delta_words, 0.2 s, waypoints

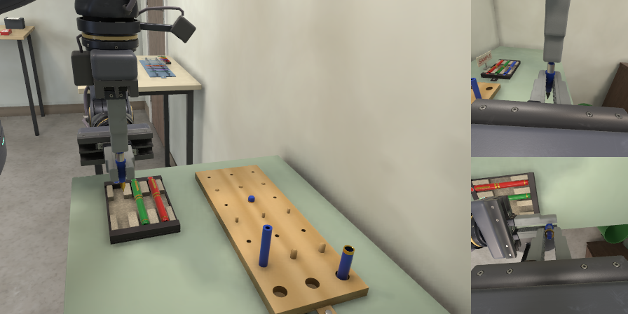R -145 192 440, 0 100 0, 35 0 -94, 13. L -144 238 438, 36 0 -93, -93 1 -36, 10. Base. Camera 374, 3 43 90, 100 -6 0

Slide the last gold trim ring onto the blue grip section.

R down 4 near 1 tipaway 0 close 13 L right 0 tipaway 0 close 10 B500500500
